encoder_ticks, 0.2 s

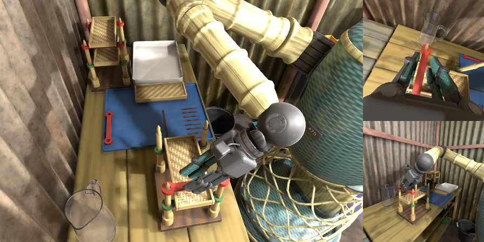R joints 115 23 81 126 69 95 113, 637 50 244, 68 -14 -72, -20 -98 0, 27. Torso joints 431. Camera 792 303 766, -28 -61 -74, -93 38 4
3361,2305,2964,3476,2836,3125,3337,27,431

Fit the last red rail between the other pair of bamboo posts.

3374,2308,2975,3476,2853,3129,3330,27,431
